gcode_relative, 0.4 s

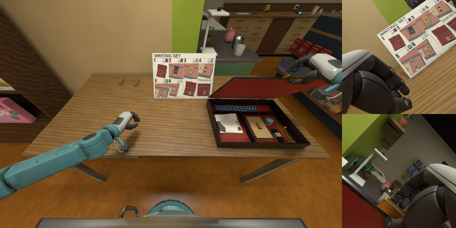R 546 -461 1134, 64 -3 -77, 76 -4 64, 26, tips 16 28 123, 21 67 124, 4 70 124. L 492 174 905, 46 -25 -85, -85 13 -50, 4, tips 15 -37 124, 21 -57 126, 4 -56 125. Base. Head 0 49. Camera 146 0 1364, 66 0 -75, 0 -100 0

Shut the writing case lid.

T1 G91 G1 X-38.2 Y-0.3 Z-27.1 A0.1 B-1.0 C0.3 S39.2
T1 M100 (thumb) -0.8 -8.2 1.9
T1 M100 (index) 0.0 3.9 0.9
T1 M100 (middle) 0.0 2.8 1.5
T2 G91 G1 X0.0 Y0.0 Z0.0 A0.0 B0.0 C0.0 S4.1
